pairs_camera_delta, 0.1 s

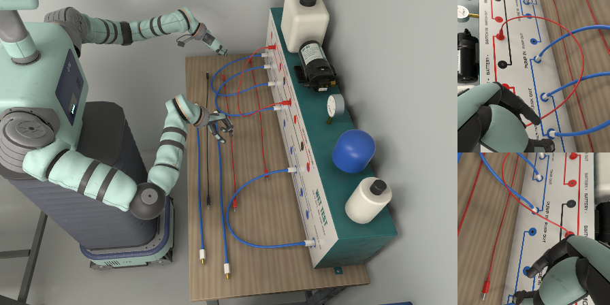R -6 -52 1047, 45 77 45, 65 -63 42, 12, tips 13 22 105, 13 57 106, 5 36 62. L -28 -406 1277, 43 9 90, -73 -55 41, 12, tips 13 -22 104, 13 -57 105, 5 -36 62. Base. Camera 1011, 0 -57 -82

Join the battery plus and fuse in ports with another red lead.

R: position x=+4 y=+14 z=+5 rotation rx=-0.6 ry=+5.6 rz=+6.4 grip=+1 thumb thumb_x=+0 thumb_y=+0 thumb_z=+0 index index_x=+0 index_y=+0 index_z=+0 middle middle_x=+0 middle_y=+1 middle_z=+0 | L: position x=+1 y=+2 z=+18 rotation rx=+0.0 ry=-5.2 rz=-7.4 grip=+1 thumb thumb_x=+0 thumb_y=+0 thumb_z=+0 index index_x=+0 index_y=+0 index_z=+0 middle middle_x=+0 middle_y=+0 middle_z=+0 | base forward=+0 left=+0 turn_left=+0.0
